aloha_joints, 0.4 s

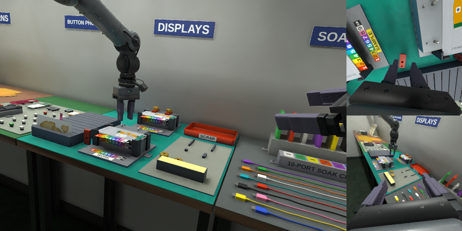R joints -66 48 -24 143 9 6 154, 173 -89 250, 69 68 -26, 72 -58 38, 94. L joints 63 53 -88 69 -65 -8 164, 493 436 70, -1 0 -100, -86 50 1, 34. Torso joints 591. Base. Camera -270 28 316, 93 26 -25, 29 -95 10
[1.092, 0.917, -1.542, 1.202, -1.141, -0.138, 2.866, 0.36, -1.158, 0.843, -0.427, 2.504, 0.160, 0.112, 2.685, 1.00, 0.591, 0.000, 0.000, 0.000]

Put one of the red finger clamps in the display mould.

[1.078, 0.883, -1.535, 1.112, -1.118, -0.121, 2.875, 0.36, -1.158, 0.844, -0.426, 2.504, 0.160, 0.112, 2.686, 1.00, 0.591, 0.000, 0.000, 0.000]
